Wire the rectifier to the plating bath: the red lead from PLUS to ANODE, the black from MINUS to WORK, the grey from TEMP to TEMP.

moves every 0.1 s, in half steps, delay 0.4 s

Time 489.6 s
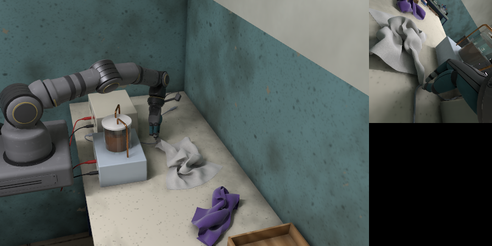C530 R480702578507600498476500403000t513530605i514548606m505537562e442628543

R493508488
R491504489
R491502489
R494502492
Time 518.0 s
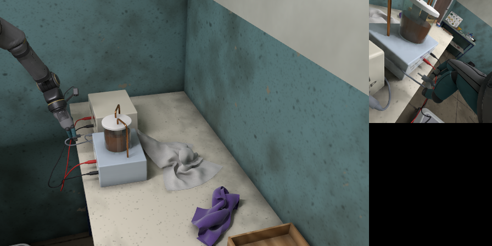C530 R410695551522597510537501407002t515528590i515548592m506538553e362586533

Rt500504498i501496498
hold
hold
R510500504499498503500
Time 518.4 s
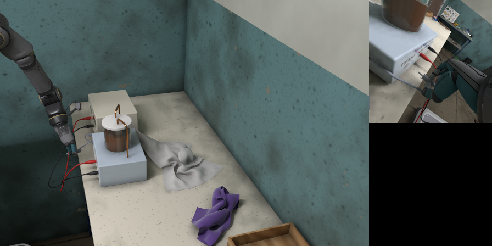C530 R412704544522597508531501405002t516528590i515548591m506538553e368591532

R521500508497496503500
R529502512496496506500
R531500511496496506500
R527500508
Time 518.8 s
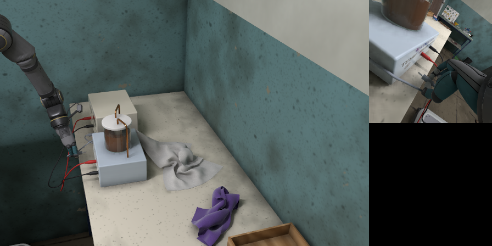C530 R412705544522597508531501405002t516528590i516548592m506538553e369592532

R522500506
R519500505500498500500
R518500506
R517500504
